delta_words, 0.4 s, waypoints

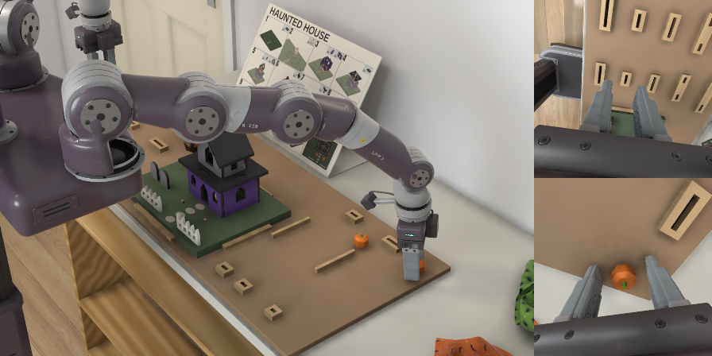R 270 1076 1361, 9 100 2, 27 -5 96, 55. L -394 893 1844, 0 100 0, 80 0 60, 28. Base. Camera 1107, -1 54 84, 100 2 0

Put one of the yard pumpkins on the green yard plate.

R right 2 down 1 tipaway 0 L right 0 B500500500
